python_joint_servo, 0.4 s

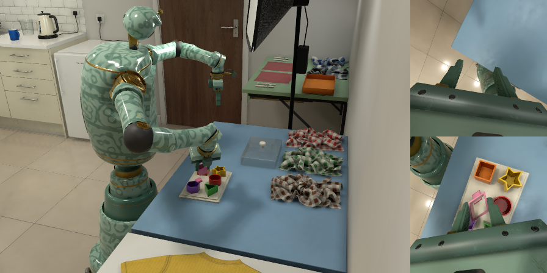R joints 60 81 -75 123 122 -72 -49, 334 -271 874, -11 49 -86, 98 22 0, 34. L joints 91 63 -88 116 117 -105 85, 441 298 935, 2 0 -100, -1 -100 0, 61. Torso joints 301. Base. Camera 294 -1613 1638, 4 90 -43, 100 -5 -2
right.servo_j([1.055, 1.409, -1.303, 2.154, 2.123, -1.259, -0.862])
right.gripper.move(0.034)
left.servo_j([1.595, 1.104, -1.540, 2.019, 2.045, -1.831, 1.483])
left.gripper.move(0.061)
torso.move(0.301)
base.move(0.000, 0.000, 0.000)

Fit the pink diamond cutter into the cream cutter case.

right.servo_j([1.010, 1.373, -1.329, 2.198, 2.021, -1.200, -0.832])
right.gripper.move(0.031)
